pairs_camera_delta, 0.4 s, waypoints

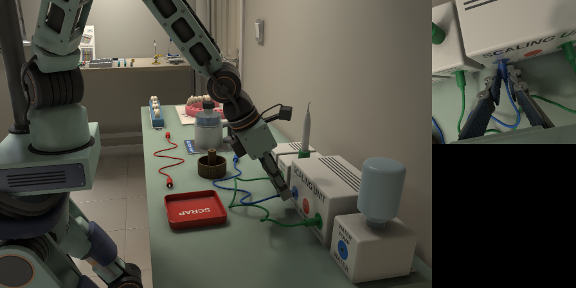R 148 100 854, 47 79 40, 20 34 -92, 14. Base. Camera 450, 0 -94 -35

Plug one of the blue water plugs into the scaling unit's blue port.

position x=+16 y=-7 z=-2 rotation rx=+0.1 ry=+0.9 rz=-1.4 grip=-14 | base forward=+0 left=+0 turn_left=+0.0
